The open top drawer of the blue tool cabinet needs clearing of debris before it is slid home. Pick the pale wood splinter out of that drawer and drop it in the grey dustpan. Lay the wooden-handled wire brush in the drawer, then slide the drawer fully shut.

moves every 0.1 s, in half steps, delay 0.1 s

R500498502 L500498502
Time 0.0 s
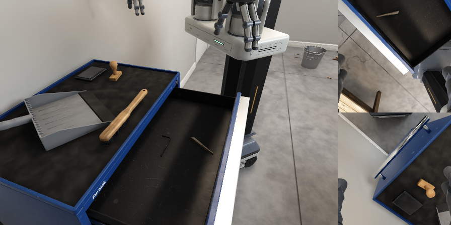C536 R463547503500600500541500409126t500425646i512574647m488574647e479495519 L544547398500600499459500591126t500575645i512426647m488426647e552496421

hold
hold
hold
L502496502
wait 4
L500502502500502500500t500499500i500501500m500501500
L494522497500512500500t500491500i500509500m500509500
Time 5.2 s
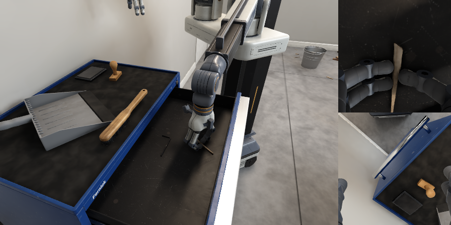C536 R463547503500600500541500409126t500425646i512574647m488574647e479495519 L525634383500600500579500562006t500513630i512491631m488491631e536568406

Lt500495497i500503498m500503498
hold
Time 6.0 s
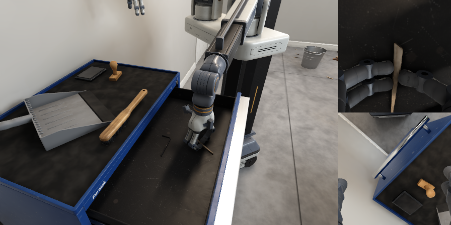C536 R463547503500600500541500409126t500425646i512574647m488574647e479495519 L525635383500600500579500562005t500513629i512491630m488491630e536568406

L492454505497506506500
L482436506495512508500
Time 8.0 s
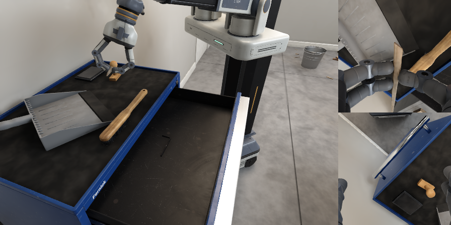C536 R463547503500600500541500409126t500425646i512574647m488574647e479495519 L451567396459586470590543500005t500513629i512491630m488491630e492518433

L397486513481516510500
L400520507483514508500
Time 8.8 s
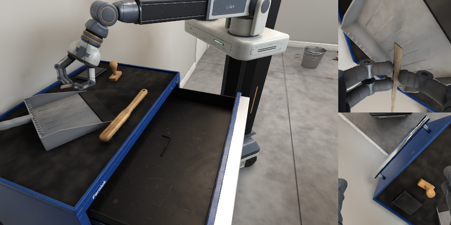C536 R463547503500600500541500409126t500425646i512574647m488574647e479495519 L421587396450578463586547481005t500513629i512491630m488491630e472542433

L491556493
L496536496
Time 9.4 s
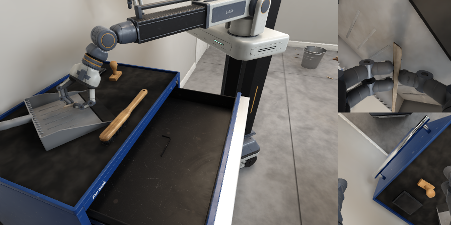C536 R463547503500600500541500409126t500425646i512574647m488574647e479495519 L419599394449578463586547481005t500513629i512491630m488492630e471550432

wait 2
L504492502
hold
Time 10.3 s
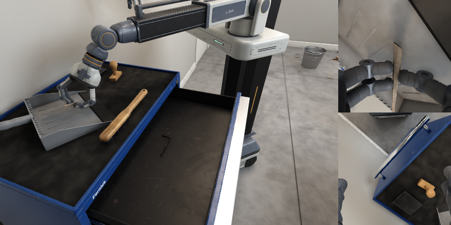C536 R463547503500600500541500409126t500425646i512574647m488574647e479495519 L420599394449578463586547481005t500513629i512491630m488491630e471549432

Lt500503500i500497500m500497500
Lt500504500i500496500m500496500
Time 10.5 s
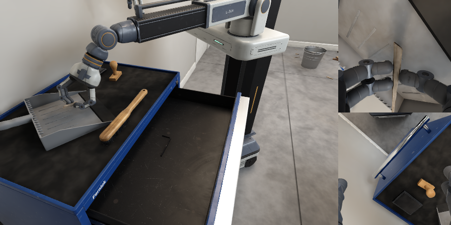C536 R463547503500600500541500409126t500425646i512574647m488574647e479495519 L420599394449578463586547481007t500514629i512490631m488490630e471549432

Lt500506501i500493500m500493500
Lt500503500
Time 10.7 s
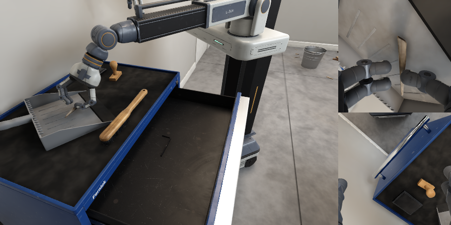C536 R463547503500600500541500409126t500425646i512574647m488574647e479495519 L420599394449578463586547481014t500517629i512486631m488487630e471549432

Lm500495500
hold
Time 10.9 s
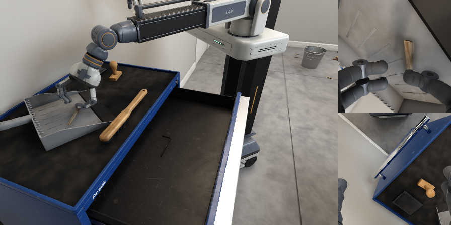C536 R463547503500600500541500409126t500425646i512574647m488574647e479495519 L420599394449578463586547481018t500519629i512483631m488484630e471549432

hold
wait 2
L522490502501502494500t500507501i500493500m500494501
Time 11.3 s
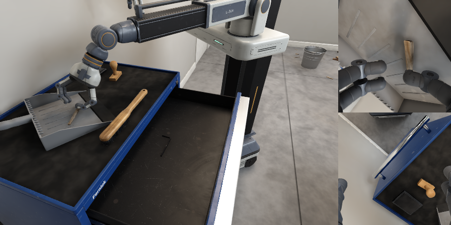C536 R463547503500600500541500409126t500425646i512574647m488574647e479495519 L420599394449578463586547481020t500519629i512482631m488482630e471549432

L546482500505506486500t500510502i500491500m500491501
L574472498510508477500t500508501i500492500
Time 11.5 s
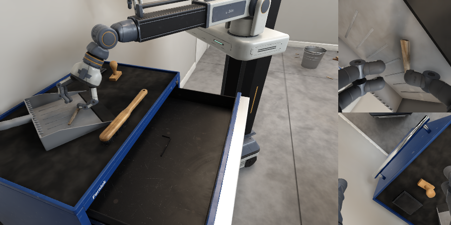C536 R463547503500600500541500409126t500425646i512574647m488574647e479495519 L424597394452581465588543480030t500524630i512477631m488478631e473547431

L590468498514510471500t500504500
L598466497513512469500t500501499
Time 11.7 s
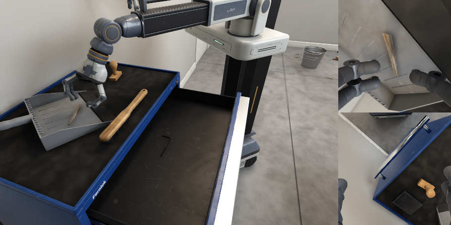C536 R463547503500600500541500409126t500425646i512574647m488574647e479495519 L430595394457585469590538480036t500527630i512474631m488474631e475544430

L600466497515512469500
L598470497515512469500
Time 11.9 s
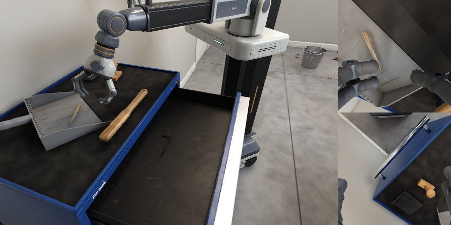C536 R463547503500600500541500409126t500425646i512574647m488574647e479495519 L440593394465590475593529477038t500528630i512473631m488473631e479539427

L596472498517512468500
L592476496517514468500
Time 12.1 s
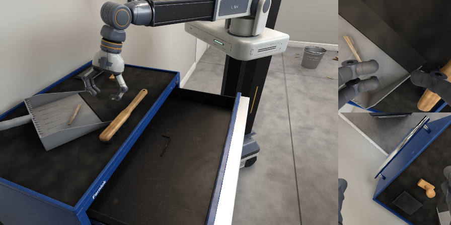C536 R463547503500600500541500409126t500425646i512574647m488574647e479495519 L450590394474595481594521474038t500528630i512473631m488473631e483534424

L586482497517514470500
L570492498516512475500
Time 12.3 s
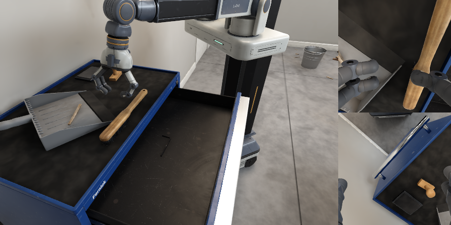C536 R463547503500600500541500409126t500425646i512574647m488574647e479495519 L461588393486598490595511470038t500528630i512473631m488473631e488530418

L552500499514508479500
L532508499511506483500
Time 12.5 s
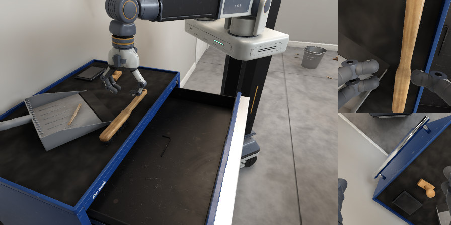C536 R463547503500600500541500409126t500425646i512574647m488574647e479495519 L466588393491599494594506468038t500528630i512473631m488473631e489529416

L518512500507504487500
L508508501
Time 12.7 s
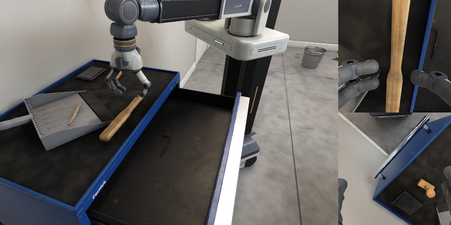C536 R463547503500600500541500409126t500425646i512574647m488574647e479495519 L469589393496600497594502466038t500528630i512473631m488473631e489530414

hold
hold
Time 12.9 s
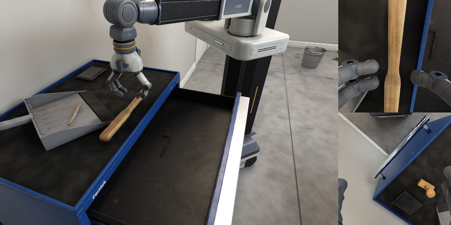C536 R463547503500600500541500409126t500425646i512574647m488574647e479495519 L469590393498600498594501466038t500528630i512473631m488473631e488531413

hold
hold
hold
L500498502
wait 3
L500514502
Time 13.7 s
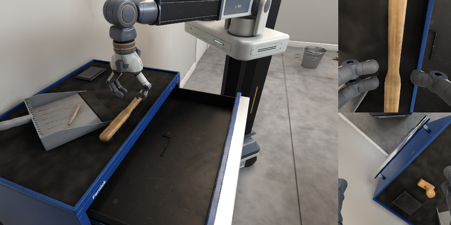C536 R463547503500600500541500409126t500425646i512574647m488574647e479495519 L469590393498600498594501466038t500528630i512473631m488473631e488531413

L498532500500502500500
L498544498
